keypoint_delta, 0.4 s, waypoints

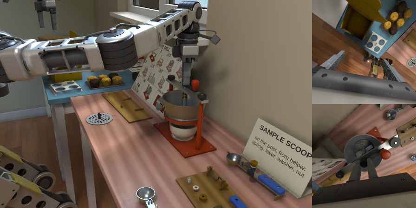R 99 283 861, 0 100 0, 7 0 -100, 19. L -525 195 1404, 0 100 0, 74 0 -67, 110. Base. Camera 494, 0 39 92, 100 -1 0

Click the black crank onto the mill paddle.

R500508500501500482499500518 L500500500499501500500500500 B500500500
